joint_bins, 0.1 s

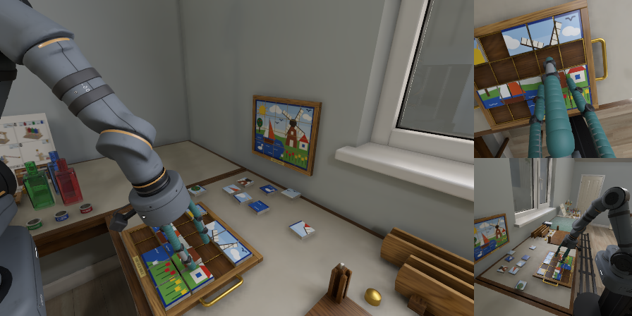R joints -74 114 21 127 -145 -23 96, 415 -40 43, 30 -3 -95, 39 -91 15, 61. Torso joints 630. Base. Camera 218 -410 431, 63 68 -37, 73 -68 -1

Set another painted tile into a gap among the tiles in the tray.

127 129 128 129 129 129 127 112 128 128 128 128
